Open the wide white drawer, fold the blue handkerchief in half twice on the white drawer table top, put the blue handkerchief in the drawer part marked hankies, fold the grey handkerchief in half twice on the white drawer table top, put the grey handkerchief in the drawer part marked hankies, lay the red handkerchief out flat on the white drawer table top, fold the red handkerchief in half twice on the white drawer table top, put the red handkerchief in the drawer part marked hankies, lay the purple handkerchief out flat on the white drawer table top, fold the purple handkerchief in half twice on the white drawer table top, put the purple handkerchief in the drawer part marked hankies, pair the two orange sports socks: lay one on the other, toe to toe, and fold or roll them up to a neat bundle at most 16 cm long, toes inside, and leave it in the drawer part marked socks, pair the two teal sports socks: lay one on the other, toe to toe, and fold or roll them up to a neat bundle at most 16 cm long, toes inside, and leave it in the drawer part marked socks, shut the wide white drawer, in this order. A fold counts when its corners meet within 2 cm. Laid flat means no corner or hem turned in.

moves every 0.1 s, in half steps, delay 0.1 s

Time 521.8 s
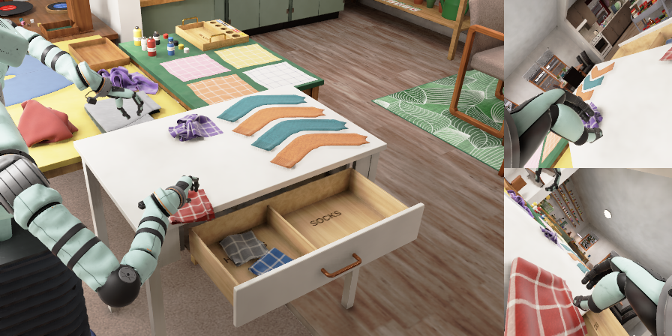C533 R459737574522582553531442576023t513522605i518557605m504557605e429715458 L405714651524597508408526470023t513478605i518443605m503443605e304652664

Re533518514 L496536498e520568514
R496500498e530516515 L497532496e520562514
Re526514515 L497528496e521556512
R496500498e521512517 L496522496e519548512
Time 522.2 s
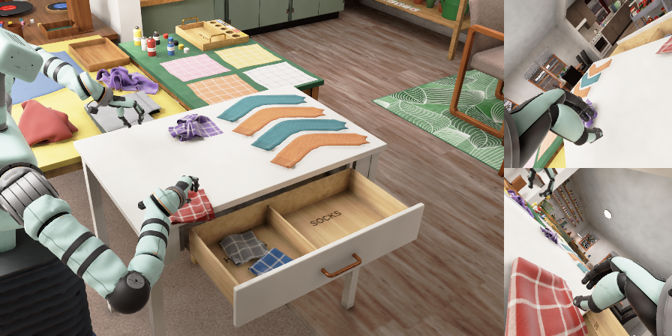C533 R459738574522582553531442576023t513522605i518557605m504557605e434720457 L405722651524597508408526470023t513478605i518443605m503443605e303665666

R496502498e519508516 L496514498e520542510
R496504498e514506516 L496508498e520536510
R496502498 L496504498501500498500e518528509
hold
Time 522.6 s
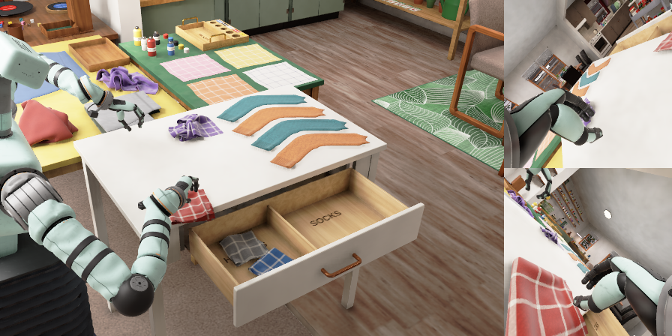C533 R459738574522582553531442576023t513522605i518557605m504557605e436722457 L405724651525597508408526470023t513478605i518443605m503443605e302673668

L497502496
hold
hold
R501504489502492501500t500496499i500504500m500504500
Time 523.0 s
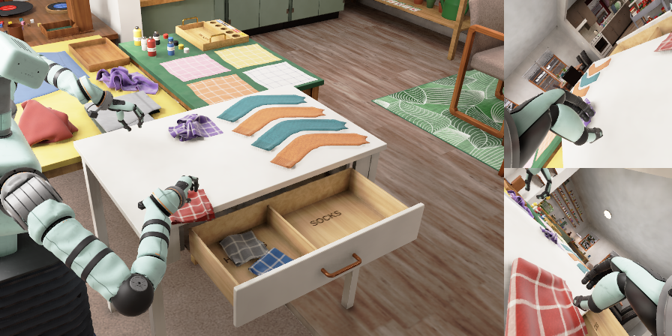C533 R459738574522582553531442576023t513522605i518557605m504557605e436721457 L405724650525596508408526470023t513478605i518443605m503443605e302673668

R505504480504484500500t500491499i500509500m500509500
R509504473507476499500t500486500i500514500m500514500
R509506469509470500500t500486500i500514500m500514500
R510506467512468499500t500490500
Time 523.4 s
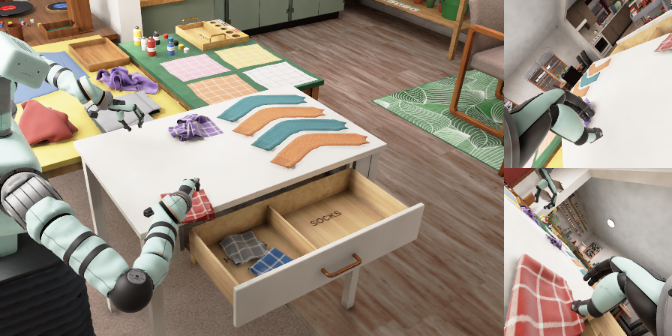C533 R460738570514579559519439577043t513512605i518568605m504568605e437713453 L405724650525596508408526470023t513478605i518443605m503443605e302673668

R513506469512468499500
R513506473512470499500
R510508476511470501500
R504512484509466500500
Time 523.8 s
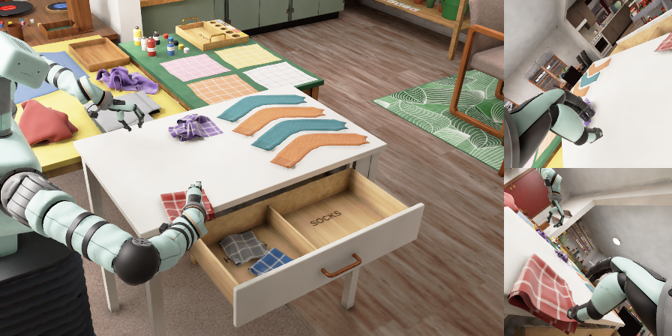C533 R463739565501573568501432573057t513504604i518574605m504575605e441693452 L405724650525596508408526470023t513478605i518443605m503443605e302673668

R502516487508466502500
R500524491510468503500
R499532493510468503500
R496538494510468503500
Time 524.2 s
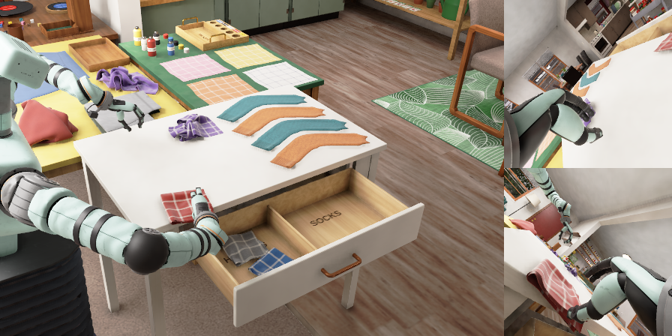C533 R464743562482568571484427566057t513504604i518574605m504575605e445691459 L405724650525596508408526470023t513478605i518443605m503443605e302673668

R495540497507472504500
R493538505504480502500
R490532511502490501500
R492516507
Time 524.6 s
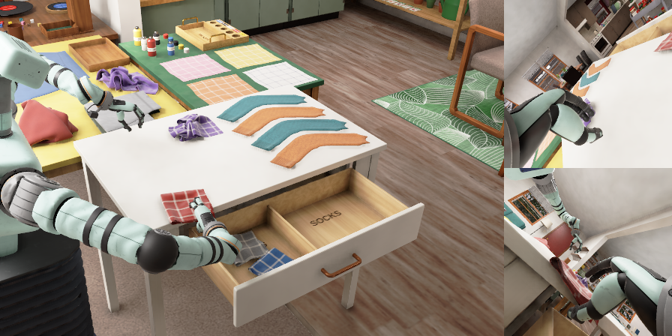C533 R463752563468564569473423558057t513504604i518574605m504575605e449700469 L405724650525596508408526470023t513478605i518443605m503443605e302673668

R495504502
hold
hold
hold
hold
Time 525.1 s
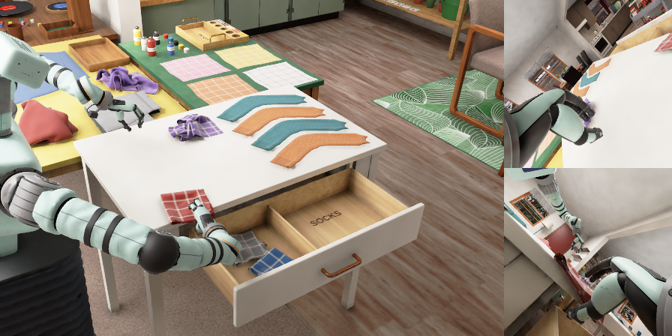C533 R462752564468564569473423559057t513504604i518574605m504575605e449701469 L405724650525596508408526470023t513478605i518443605m503443605e302673668

hold
R498498499 L496500498
hold
R496500498
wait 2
R493500505
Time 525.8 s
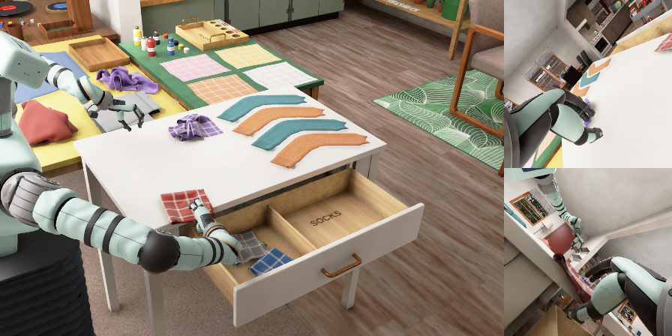C533 R463752564468564569473423559057t513504604i518574605m504575605e449701469 L405724650525596508408526470023t513478605i518443605m503443605e302673668

R489500513
R487500516
R487500516
R487500516
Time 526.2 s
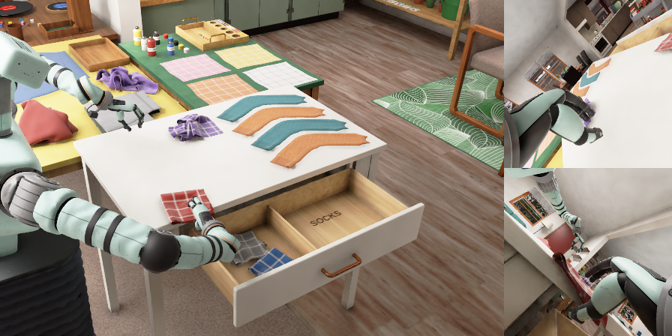C533 R461752567468564569473423559057t513504604i518574605m504575605e449701470 L405724650525596508408526470023t513478605i518443605m503443605e302673668

R488500514
R491498509
hold
R496500498
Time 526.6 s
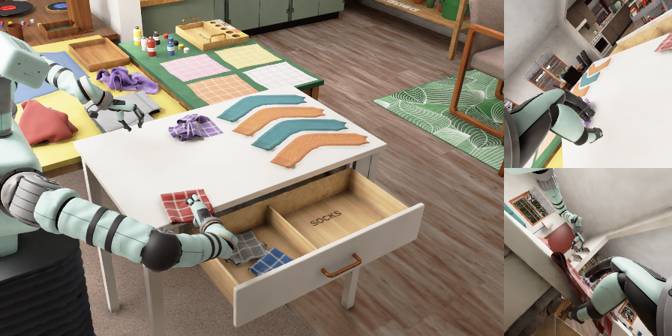C533 R460752569468564569473423559057t513504604i518574605m504575605e449702472 L405724650525596508408526470023t513478605i518443605m503443605e302673668

hold
Rt500504500i500497500m500497500
R497500496t500506500i500494500m500495500
R498498495t500506500
R499498493501500498500t500505500i500495500m500495500
R499498493t500505500i500495500m500495500
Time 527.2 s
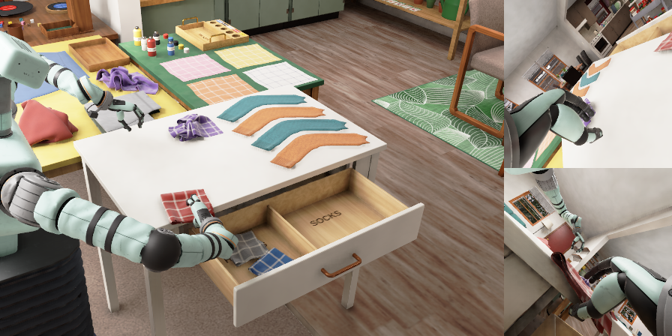C533 R460752569468564569473423559048t513509604i518569605m504571605e449702472 L405724650525596508408526470023t513478605i518443605m503443605e302673668

R499498493i500495500m500495500
R498498495t500504500i500495500m500495500
R498498495t500504500i500495500m500495500
R499498493t500504500i500495500m500495500
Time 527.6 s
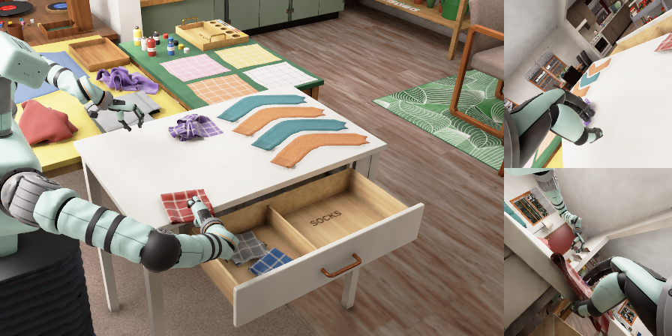C533 R460751568468564570473423558038t513514604i518564605m504565605e449701471 L405724650525596508408526470023t513478605i518443605m503443605e302673668

R499498493t500504500i500495500m500495500
R499498493t500504500i500495500m499495500
R498498495t500504500i500495500m499495500
R498498495t500504500i500495500m500495500
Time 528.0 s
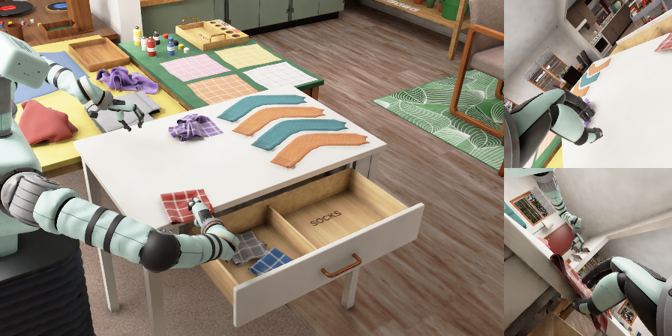C533 R461751567468564570473423558027t513518604i518558605m504559605e449701470 L405724650525596508408526470023t513478605i518443605m503443605e302673668

R498498495t500504500i500495500m500495500
R499498493t500504500i500495500m500495500
Rt500504500i500495500m500495500
R498498495t500504500i500495500m500495500
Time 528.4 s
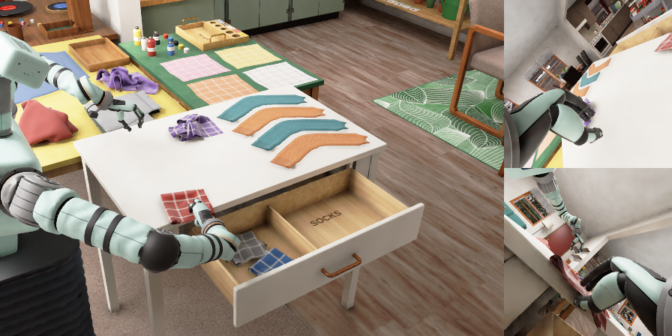C533 R462751566468564570473423558016t513523605i518551605m503552605e449700470 L405724650525596508408526470023t513478605i518443605m503443605e302673668

R499498493t500505500i500495500m500495500
Rt500505500i500495500m500495500
R497500496t500505500i500494500m500494500
Rt500505500i500494499m500494500
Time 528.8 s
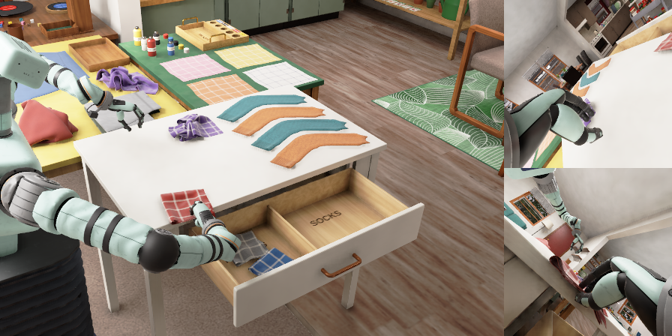C533 R462750565468564570473423558006t513528605i518546606m503547606e449700469 L405724650525596508408526470023t513478605i518443605m503443605e302673668

Rt500506499i500493498m500494499
R496500498t500507499i500497499m500493499
Ri499496498m500496498
Rt501513496i499491497m501495497
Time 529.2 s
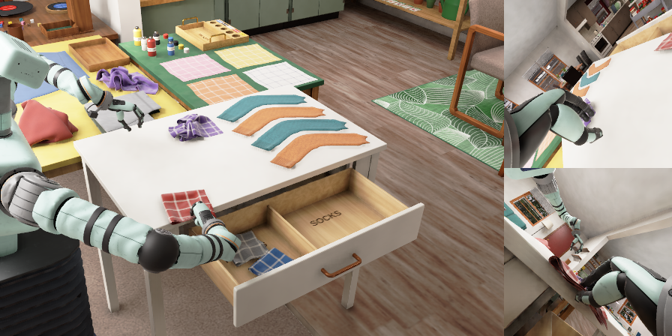C533 R462750565468564570473423558003t513528605i518544606m503543607e449700469 L405724650525596508408526470023t513478605i518443605m503443605e302673668

Rt501520493i498487495m501493496
Rt502521492i498485494m501492496
hold
Rt502520492
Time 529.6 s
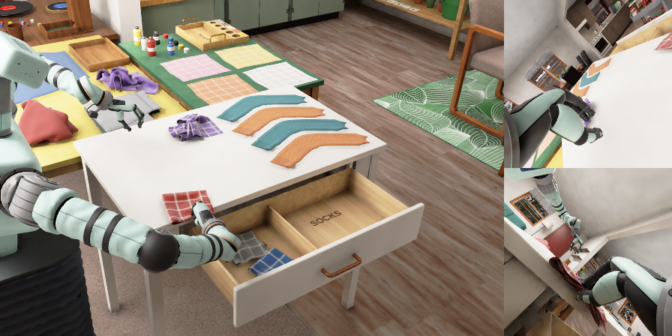C533 R462750565468564570473423558001t513530605i517544606m503543606e449700469 L405724650525596508408526470023t513478605i518443605m503443605e302673668

Rt501520492m501493496
Rm501494497
hold
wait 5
Re499536515
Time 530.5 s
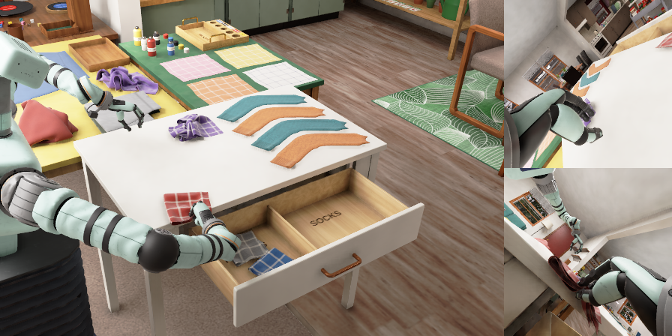C533 R462750565468564570473423558000t514531605i523542606m503539605e449700469 L405724650525596508408526470023t513478605i518443605m503443605e302673668

R495504497500498500500e490558506
Re486568506
R496504498e482570509
Re479572514
